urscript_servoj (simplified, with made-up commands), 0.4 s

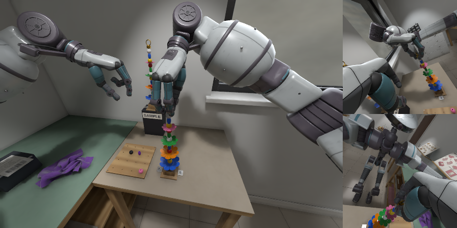R joints 126 17 -62 92 133 -106 -66, 568 74 1111, -5 2 -100, -92 38 5, 4, tips 22 45 153, 34 69 154, 8 71 154. L joints 112 71 -47 111 122 -71 -28, 636 268 1122, 10 -27 -96, -33 90 -29, 13, tips 21 -34 153, 23 -82 155, 8 -54 93. Torso joints 295. Base. Head 10 30. Camera 263 16 1269, 85 15 -50, 17 -99 0
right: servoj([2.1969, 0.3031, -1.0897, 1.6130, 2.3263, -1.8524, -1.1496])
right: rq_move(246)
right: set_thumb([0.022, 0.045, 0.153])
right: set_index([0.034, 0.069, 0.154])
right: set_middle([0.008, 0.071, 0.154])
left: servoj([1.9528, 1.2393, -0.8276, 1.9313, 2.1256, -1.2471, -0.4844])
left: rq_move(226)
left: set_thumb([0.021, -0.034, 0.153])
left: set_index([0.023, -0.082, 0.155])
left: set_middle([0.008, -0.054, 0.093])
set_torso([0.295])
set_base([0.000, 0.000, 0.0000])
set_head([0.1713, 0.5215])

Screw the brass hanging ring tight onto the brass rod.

right: servoj([2.2018, 0.4207, -1.0995, 1.7290, 2.2460, -1.6087, -0.8620])
right: rq_move(255)
right: set_thumb([0.024, 0.067, 0.145])
right: set_index([0.032, 0.058, 0.150])
right: set_middle([0.008, 0.062, 0.149])
left: servoj([1.9495, 1.2402, -0.8288, 1.9315, 2.1253, -1.2451, -0.4867])
left: set_index([0.023, -0.081, 0.155])
set_torso([0.296])
set_base([0.000, 0.000, -0.0002])
